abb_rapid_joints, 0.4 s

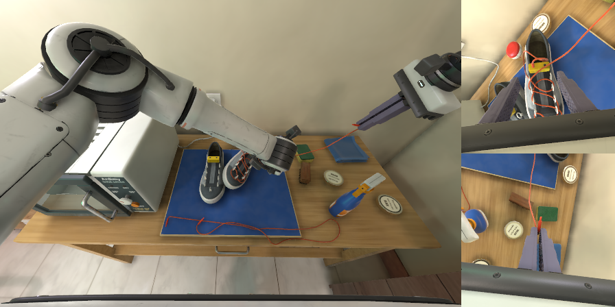R joints 85 69 -69 88 93 -86 -72, 535 -401 301, 29 20 -93, 96 -2 30, 5. L joints 103 -14 -124 85 -116 66 73, 536 -84 161, 65 6 -76, -46 -77 -45, 71. Torso joints 362. Base. Head 0 49. Camera 149 0 609, 66 0 -75, 0 -100 0
T_ROB_R: MoveAbsJ [84.6,69.0,-69.1,87.7,93.3,-85.8,-72.3], vmax, fine, tool0;
T_ROB_R: g_MoveTo 4.8;
T_ROB_L: MoveAbsJ [103.2,-13.9,-124.4,84.6,-115.7,66.3,73.0], vmax, fine, tool0;
T_ROB_L: g_MoveTo 71.5;
Set_torso [362.3];
Set_base [0.0,0.0,0.0];
Set_head [0.1,48.7];

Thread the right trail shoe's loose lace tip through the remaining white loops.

T_ROB_R: MoveAbsJ [84.6,69.1,-69.1,87.8,93.2,-85.6,-72.3], vmax, fine, tool0;
T_ROB_R: g_MoveTo 0.0;
T_ROB_L: MoveAbsJ [99.5,-16.4,-125.6,83.3,-124.3,69.7,75.3], vmax, fine, tool0;
T_ROB_L: g_MoveTo 71.9;
Set_base [-0.2,0.0,0.0];
Set_head [0.0,48.6];
